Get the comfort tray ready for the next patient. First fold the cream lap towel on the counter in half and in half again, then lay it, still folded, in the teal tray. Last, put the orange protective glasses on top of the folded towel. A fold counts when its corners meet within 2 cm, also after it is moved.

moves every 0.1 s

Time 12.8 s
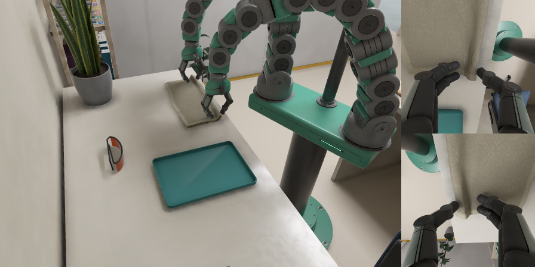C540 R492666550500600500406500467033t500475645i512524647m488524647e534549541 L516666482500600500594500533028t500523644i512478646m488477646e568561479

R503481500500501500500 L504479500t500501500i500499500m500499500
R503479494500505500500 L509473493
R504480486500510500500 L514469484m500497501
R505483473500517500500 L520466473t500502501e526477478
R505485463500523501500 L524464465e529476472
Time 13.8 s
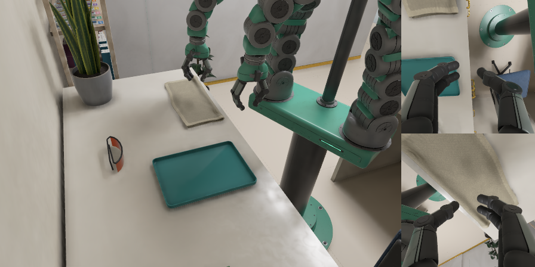C540 R497650518498600502407497538033t500475645i512524647m488524647e553549510 L541636450499600501598501519032t500525645i512476646m488476647e597541456

R505499456501529502500e522522456 L540487448499516500500
R506502457502529503500 L540486448499517500500
R507503457502528502500 L540487448499517500500
R506503456502528503500e514515473 L540488450500516500500
R506503456502529503500e508506481 L538489453500515499500
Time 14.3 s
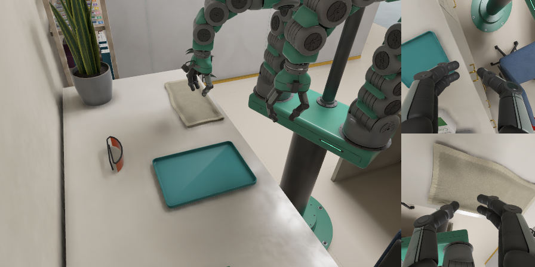C540 R500651495495599509439490579033t500475645i512524647m488524647e563561489 L562629423497600501599503490032t500525645i512476646m488476647e621538436

R506505459502527503500e505506483 L529492464499512499500
R506507461501523502500e502506483 L518495476499508499500
R506511467501517502500e500506487 L509498488
R506515474500510501500e498503491 L504499496
R504514482e497502495
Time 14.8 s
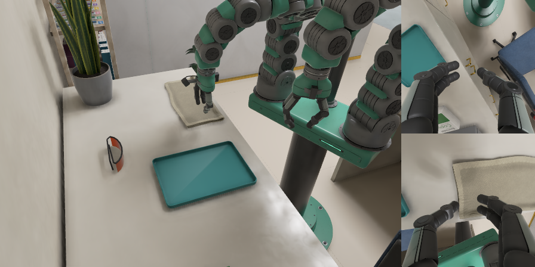C540 R503657477496599513467486593033t500475645i512524647m488524647e564564481 L569627414498600500598502480032t500525645i512476646m488476647e629539429

R503511490499501500500e499503496 L500500500
R502505496e501502498
R501502499e501500500 L500500500500501500500
R500500500
L500500500500500500500
hold
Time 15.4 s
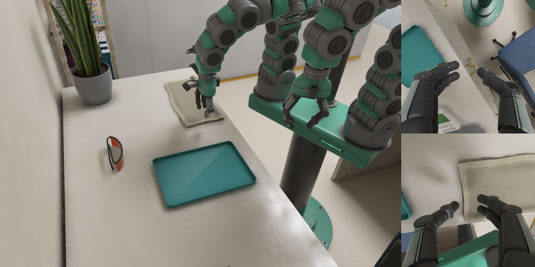C540 R504659475495599513467486594033t500475645i512524647m488524647e564565480 L569627414498600500598502480032t500525645i512476646m488476647e629539429

R500500500
R500502500
R500505502
R499510503
R498515504
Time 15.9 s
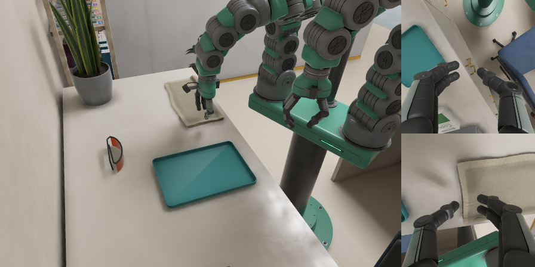C540 R504662476495599513467486594033t500475645i512524647m488524647e564566480 L569627414498600500598502480032t500525645i512476646m488476647e629539429

R498517505
R500516503500499500500
R500513501
R499511500
R500509500
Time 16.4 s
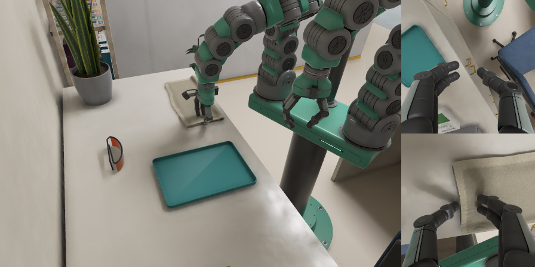C540 R503669477495599513467486593033t500475645i512524647m488524647e561569479 L569627414498600500598502480032t500525645i512476646m488476647e629539429

R501507500
R500504500
Ri500499500
Rt500499501m500499500
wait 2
Rt500501501i500496500m500496500
Rt500503501i500494500m500495500
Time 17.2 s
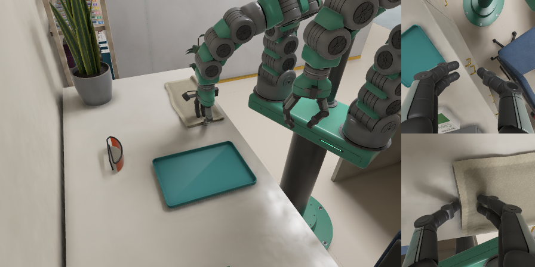C540 R503670477495599512466487593030t500476645i512523647m488523647e561569479 L569627414498600500598502480032t500525645i512476646m488476647e629539429

Rt500504501m500495500
Rt500504500i500494500m500495500
Rt500505500i500494500m500495500
Rt500505500i500494500m500495500
R501503501t500505500i500493499m500494500
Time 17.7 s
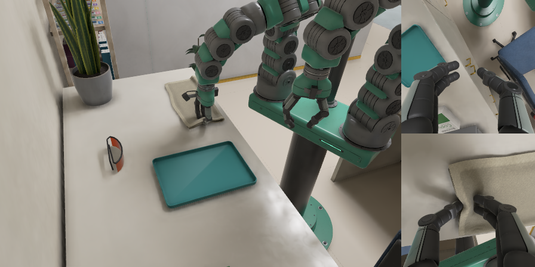C540 R503670477495599512467487593018t500482645i512517647m488517647e561569479 L569627414498600500598502480032t500525645i512476646m488476647e629539429

Rt500505500i500493499m500494500
Rt500505500i500493499m500494499
Rt500505500m500494500
Rt500505500i500494500m500494500
Rt500505500
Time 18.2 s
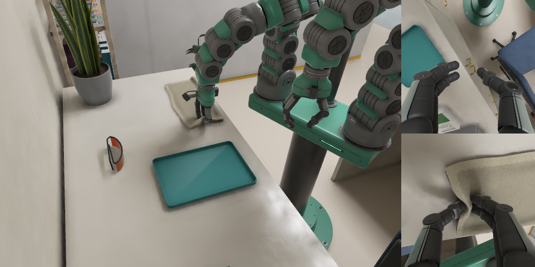C540 R503670477495599513466486593008t500488646i512512647m488512647e561570478 L569627414498600500598502480032t500525645i512476646m488476647e629539429

Rt500506500i500499500m500499500
Rt500506499
Rt500507499
Rt500503499i500497499m500497499
Rt500511494i500490496m500490496
Rt500519489i500483493m500483493
Rt500523487i500480491m500480491
Rt500521488
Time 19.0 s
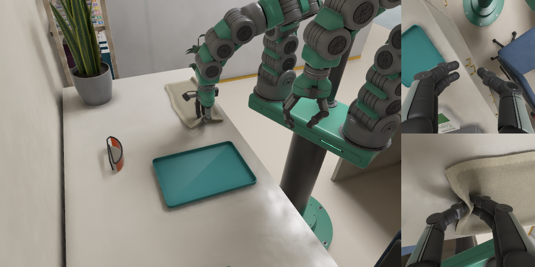C540 R503670477495599513467486593000t500493645i512511646m488511646e561570478 L569627414498600500598502480032t500525645i512476646m488476647e629539429

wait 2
R500499501
R500494501499500499500
R500485503497501499500
R499477507496501498500
R495470514493500497500
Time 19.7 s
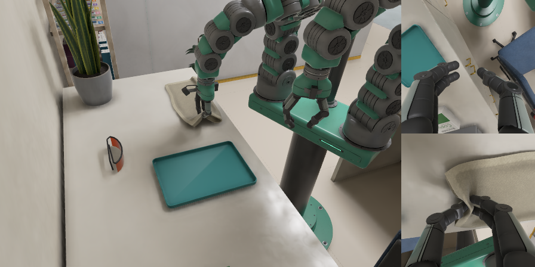C540 R503664479497599509467490594000t500493645i512511646m488510646e561565482 L569627414498600500598502480032t500525645i512476646m488476647e629539429

R492466520489500496500
R491464526486500495500
R489466532485500495500m500483493
R487472537485500494500
R486478541485500494500
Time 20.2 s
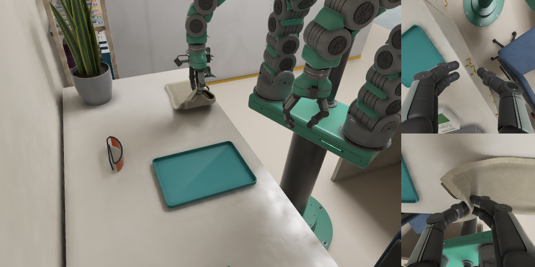C540 R498647493505599484467516593000t500493645i512510646m488509646e550547508 L569627414498600501598502480032t500525645i512476646m488476647e629539428

R484484545485500494500
R484489546486500495500
R484497544486500495500
R485506542486500495500
R486516540486500495500i500483493
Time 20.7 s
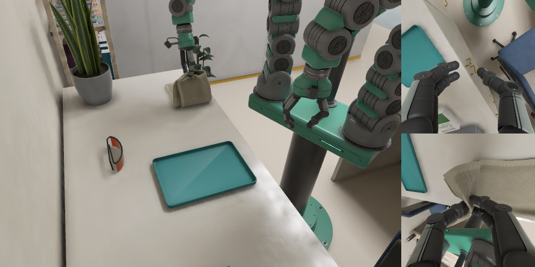C540 R490642516515590458470544585000t500493645i512510646m488509646e532543544 L569627414498600501598502480032t500525645i512476646m488476647e629539428

R487522537486500495500
R488526533488500495500
R489525530490500496500
R490525526492500497500e474525537
R491523523494500498500
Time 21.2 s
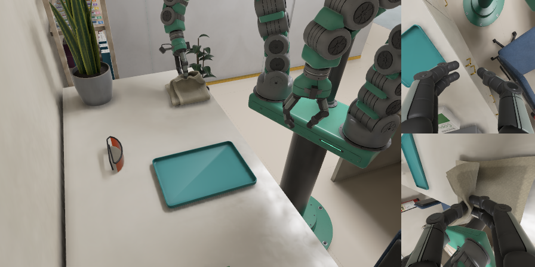C540 R484655533521577440475564573000t500492645i512509646m488508646e514556573 L569627414498600500598502480032t500525645i512476646m488476647e629539428

R493522520496500499500
R494520518497500500500
R495518515498500499500
R495515513
R497510508500500500500
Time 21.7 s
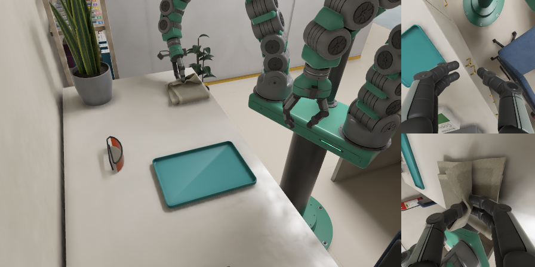C540 R481665542523573436476568569000t500492646i512509646m488508646e506566584 L569627414498600500598502480032t500525645i512476646m488476647e629539428

R499505505
R499502502
hold
hold
R501500500
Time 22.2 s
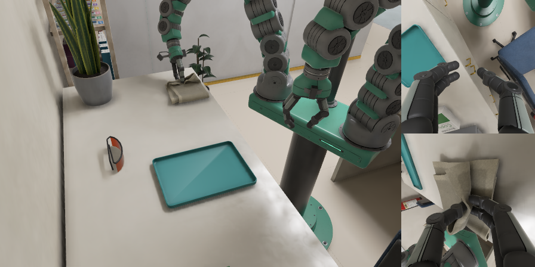C540 R480666543523573436476568569000t500492646i512509646m488508646e505567585 L569627414498600500598502480032t500525645i512476646m488476647e629539429

hold
hold
Rm500485493 L494501507500502501500t500502500i500498500m500498500
R500499500t500516491i500488495m500489495 L487503515501505501500t500507500i500493500m500492500
R499497501t500502497i500499499m500500499 L477506527502509502500t500509500i500491500m500491500
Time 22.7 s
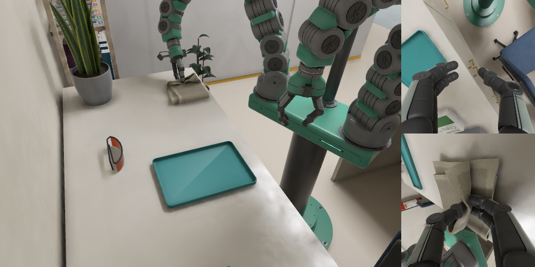C540 R481666543523573436476568569000t500492646i512509646m488508646e505566585 L566628418497600501597503475039t500529646i512472646m488472647e627539429

R499495502t500490500i500508501m500509501 L468508537503513504500
R498494505t500488500i500510501m500511501 L463509544504515504500
R497492509t500488501i500510501m500511501 L461510547504515504500
R496488514t500494500i500506500m500506500 L460511547504516505500
R494486519501500501500i500502500m500502500 L460511548504516505500
